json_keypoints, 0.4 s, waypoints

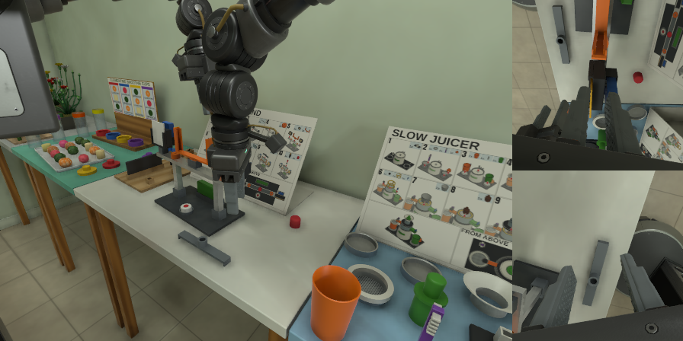R 379 -215 179, 8 2 -100, -76 -64 -7, 47. L 447 -23 321, 1 -27 -96, 100 0 1, 17. Base. Camera 109 -587 448, 60 69 -41, 76 -64 2
{"right": {"points": [369.8, -217.4, 298.8, 404.7, -194.0, 181.5, 353.8, -237.0, 176.8]}, "left": {"points": [445.4, 9.3, 436.2, 465.3, -23.0, 320.9, 428.6, -23.1, 320.4]}, "base": [0.0, 0.0, 0.000]}

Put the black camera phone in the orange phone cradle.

{"right": {"points": [317.7, -186.9, 246.0, 342.5, -150.9, 129.4, 327.0, -215.7, 125.2]}, "left": {"points": [435.6, 107.5, 435.6, 457.7, 76.5, 319.7, 415.9, 88.8, 316.7]}}
